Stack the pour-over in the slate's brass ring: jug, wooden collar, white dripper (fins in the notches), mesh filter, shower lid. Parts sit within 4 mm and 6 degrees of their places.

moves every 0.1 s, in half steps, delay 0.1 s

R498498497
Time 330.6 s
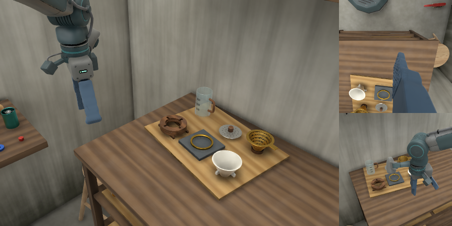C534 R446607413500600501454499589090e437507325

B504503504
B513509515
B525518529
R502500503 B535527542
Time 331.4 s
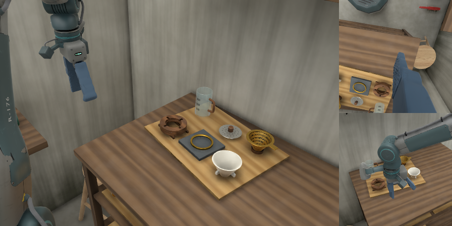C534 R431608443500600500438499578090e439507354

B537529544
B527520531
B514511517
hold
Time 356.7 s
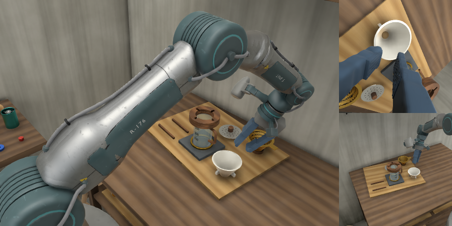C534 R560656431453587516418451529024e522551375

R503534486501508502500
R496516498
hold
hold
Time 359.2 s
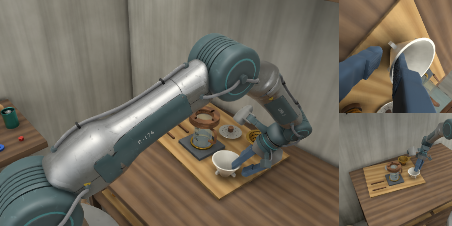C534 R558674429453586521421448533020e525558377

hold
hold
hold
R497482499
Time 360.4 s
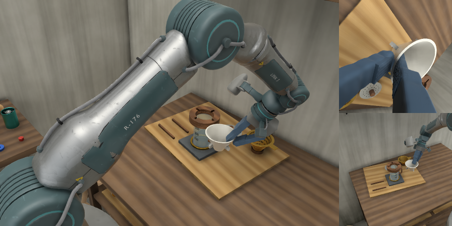C534 R549647435453586521421449534005e513539375

R492488506
hold
hold
hold
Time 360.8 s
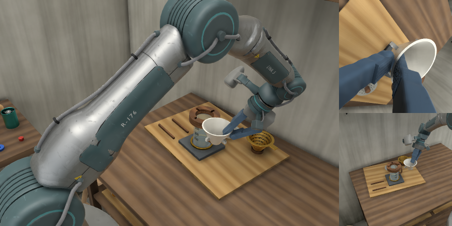C534 R548645436453586521421448534005e512539375

hold
R496480512
R491462530
R486448555500498500500
R481446575
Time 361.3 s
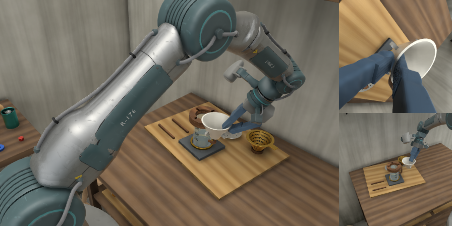C534 R547639442453586521421448533005e510538377

R477456592502498499500
R476474598
R479502587
R483526569
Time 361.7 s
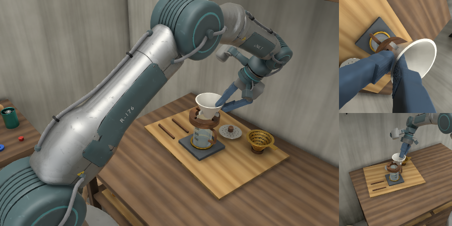C534 R542633461453586520420449532005e508544387

R488534539
R494530516
R498514501
R499504496500500500500
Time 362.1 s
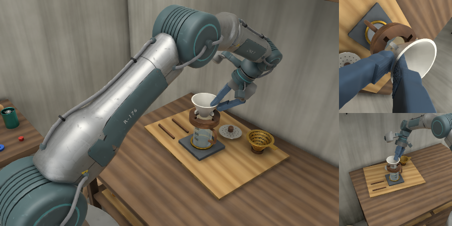C534 R541640467453586521421449532005e508549391

hold
hold
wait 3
R499496496
hold
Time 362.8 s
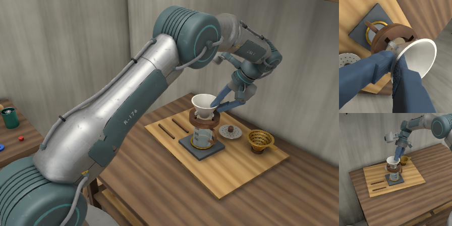C534 R541640467453586520420449532005e509549391

hold
hold
R499506498
R501514497
R501516497
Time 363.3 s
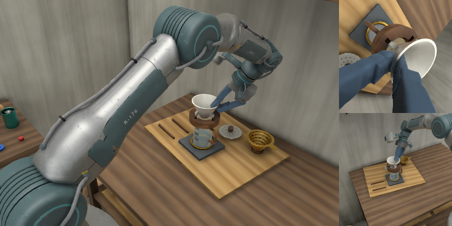C534 R541641467453586520420449532005e509550391

R499510496
R498506497
R499504498
R499502498
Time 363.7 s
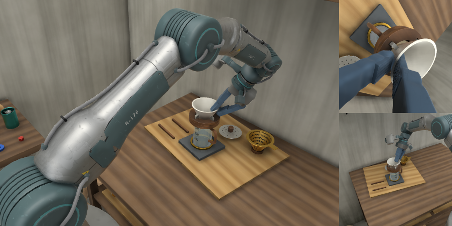C534 R541644466453586520420449532005e509551391

hold
hold
hold
R497502499
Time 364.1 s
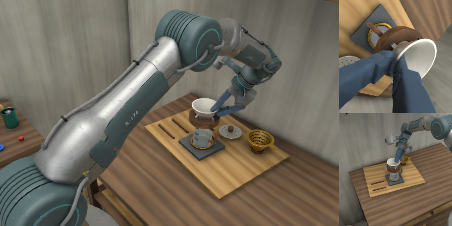C534 R541644466453586520420449532005e509551391

R497508499500498500510
R496506498500498500509
hold
hold
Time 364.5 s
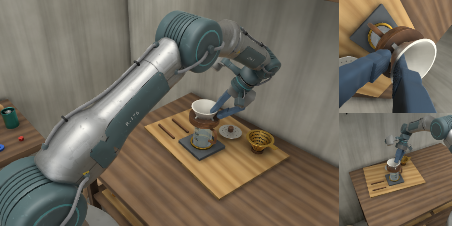C534 R541646467453586520420449532015e510552391

R501494497
R507478496
R514462488
R519456475501498497500
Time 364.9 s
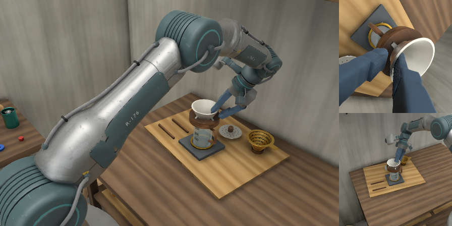C534 R543642466453586520420449532015e510551390

R524464460499492496519
R530482434496478486500
R536500411492462477500
R547514401493452471500
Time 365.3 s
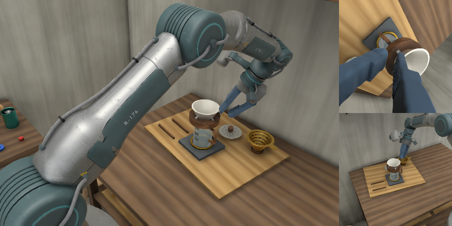C534 R549638453459591511412458520031e510545386

R559524408495450467500
R575534426498450468500
R587538447499450467500
R598544473502450467500
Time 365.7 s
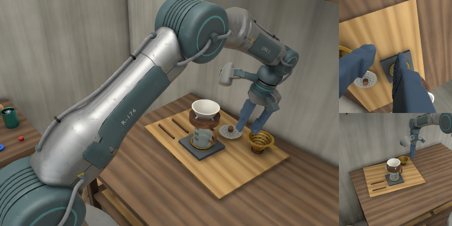C534 R565645438479598499403479487034e511543382

R599546496505450468500
R597550519509450467500
R591552535512452468500
R577550543511458473500
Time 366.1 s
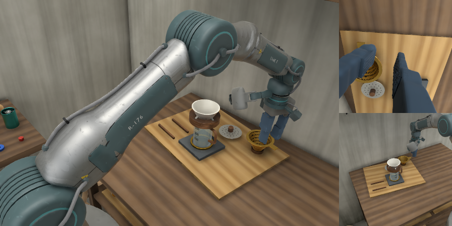C534 R585655441501600502412502453034e516552385

R559548542510468479500
R537540533508482487500
R517530518
R504514507
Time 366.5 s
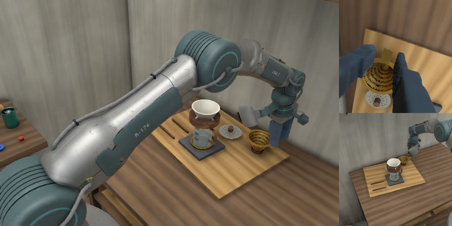C534 R594664447509599507420512441034e520561387

hold
R498498501
hold
hold
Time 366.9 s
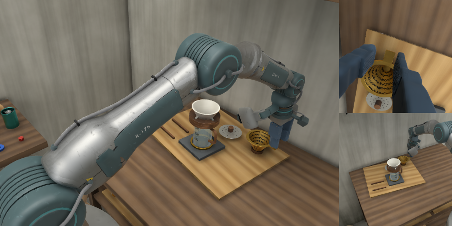C534 R595665448510599508420512441034e520562388

hold
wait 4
R497510499
R499524498
R502534499
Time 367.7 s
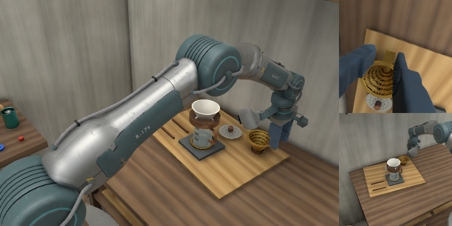C534 R594667448510599508420512441034e520564388

R506532501502502499500
R504526502
R501516502
hold
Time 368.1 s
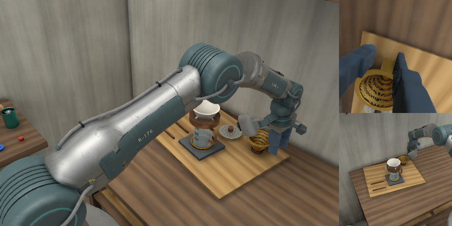C534 R596673448510599508420513442034e522568389

R497500499
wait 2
R499498498499500498466
hold
R497496499
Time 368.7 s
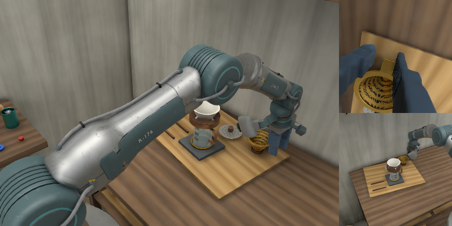C534 R596674448511599508420513442034e522568389

hold
hold
hold
R496488498
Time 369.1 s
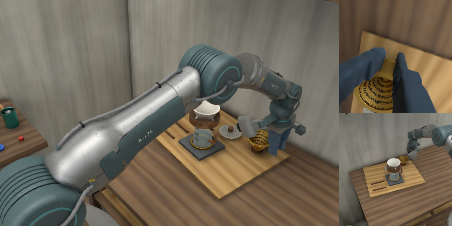C534 R596674448511599508420513442019e522568389

R496470498
R492444496502496499500
R483422492500492500500
R472410487500490500500
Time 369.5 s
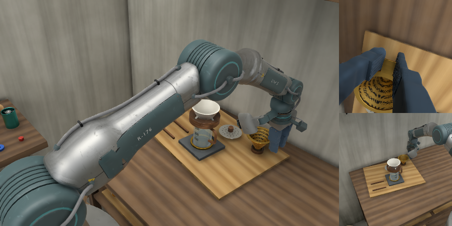C534 R595666448511599508421514440018e519560387

R461408485501488502500
R452412486501488502500
R443416487498488501500
R440424490498488501500
